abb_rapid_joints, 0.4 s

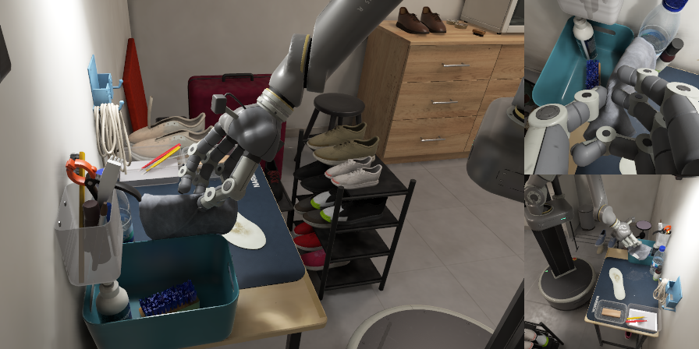R joints -70 40 -44 123 104 50 -47, 527 397 928, 33 58 -74, 86 -50 0, 2, tips 0 -16 176, 30 15 178, 0 10 177, -30 -25 119. Torso joints 771. Camera 160 844 1336, 42 -73 -54, -85 -53 5
MoveAbsJ [-70.4,40.5,-44.4,122.6,104.1,49.6,-46.8], vmax, fine, tool0;
g_MoveTo 1.9;
Set_thumb [0.0,-15.6,176.4];
Set_index [30.3,14.7,178.2];
Set_middle [0.0,9.6,176.9];
Set_ring [-30.3,-25.1,118.7];
Set_torso [770.8];

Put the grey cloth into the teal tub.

MoveAbsJ [-83.8,40.6,-44.2,120.7,119.5,30.8,-30.5], vmax, fine, tool0;
g_MoveTo 0.0;
Set_thumb [0.0,-10.3,174.9];
Set_index [30.3,14.6,177.9];
Set_middle [0.0,4.4,174.9];
Set_ring [-30.3,-25.2,119.5];
